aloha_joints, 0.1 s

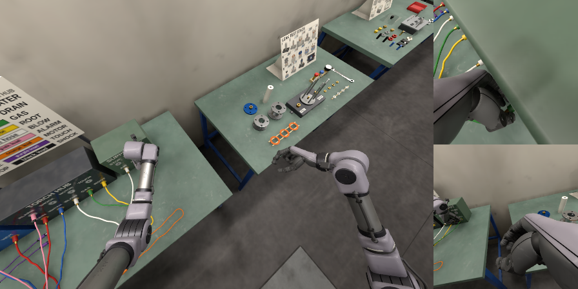R joints -1 42 123 77 -74 28, 420 -242 278, -28 63 -72, 95 27 -14, 23, tips 15 28 124, 22 66 125, 5 66 125, -11 40 66, -27 38 59. L joints 20 7 70 -5 -84 123, 540 369 57, 42 -33 -85, 40 -77 49, 21, tips 15 -29 124, 22 -65 126, 5 -64 125, -11 -40 65, -27 -38 59. Torso joints 631. Base. Head 0 64. Camera 222 0 873, 44 0 -90, 0 -100 0
[0.343, 0.124, 1.215, -0.085, -1.461, 2.143, 0.21, 0.015, -0.029, 0.124, 0.022, -0.065, 0.126, 0.005, -0.064, 0.125, -0.011, -0.040, 0.065, -0.027, -0.038, 0.059, -0.011, 0.741, 2.144, 1.339, -1.288, 0.484, 0.24, 0.015, 0.028, 0.124, 0.022, 0.066, 0.125, 0.005, 0.066, 0.125, -0.011, 0.040, 0.066, -0.027, 0.038, 0.059, 0.631, 0.000, 0.000, 0.000, 0.000, 1.116]

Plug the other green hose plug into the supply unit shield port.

[0.308, 0.127, 1.290, -0.080, -1.500, 2.135, 0.25, 0.016, -0.027, 0.124, 0.022, -0.066, 0.126, 0.005, -0.066, 0.125, -0.011, -0.040, 0.066, -0.027, -0.038, 0.059, -0.012, 0.742, 2.145, 1.340, -1.287, 0.485, 0.24, 0.015, 0.028, 0.124, 0.023, 0.066, 0.125, 0.005, 0.066, 0.126, -0.012, 0.040, 0.066, -0.027, 0.038, 0.059, 0.631, 0.000, 0.000, 0.000, 0.001, 1.116]
